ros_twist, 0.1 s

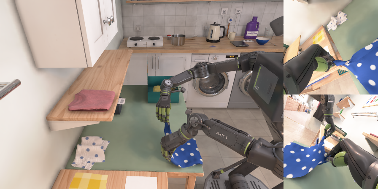R 570 24 967, 0 50 -87, 18 85 49, 0, tips 15 40 124, 21 51 126, 4 48 125, -13 46 122, -28 49 109. L 572 248 956, -1 1 -100, -100 -2 1, 0, tips 15 -42 124, 22 -53 126, 5 -44 124, -12 -47 122, -28 -49 110. Base. Camera 648 851 1625, 6 -86 -51, -100 -5 -3

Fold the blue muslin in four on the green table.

right_twist: {linear: {x: -0.062, y: 0.003, z: 0.093}, angular: {x: 0.04, y: -0.01, z: 0.00}}
right_gripper: {position: 0.000}
right_thumb: {thumb_x: 0.000, thumb_y: 0.000, thumb_z: 0.000}
right_index: {index_x: 0.000, index_y: 0.000, index_z: 0.000}
right_middle: {middle_x: 0.000, middle_y: 0.000, middle_z: 0.000}
right_ring: {ring_x: 0.000, ring_y: 0.000, ring_z: 0.000}
right_little: {little_x: 0.000, little_y: 0.000, little_z: 0.000}
left_twist: {linear: {x: -0.064, y: 0.002, z: 0.091}, angular: {x: 0.00, y: 0.01, z: 0.24}}
left_gripper: {position: 0.000}
left_thumb: {thumb_x: 0.000, thumb_y: 0.000, thumb_z: 0.000}
left_index: {index_x: 0.000, index_y: 0.000, index_z: 0.000}
left_middle: {middle_x: 0.000, middle_y: 0.000, middle_z: 0.000}
left_ring: {ring_x: 0.000, ring_y: 0.000, ring_z: 0.000}
left_little: {little_x: 0.000, little_y: 0.000, little_z: 0.000}
cmd_vel: {linear: {x: 0.000, y: 0.000}, angular: {z: 0.00}}
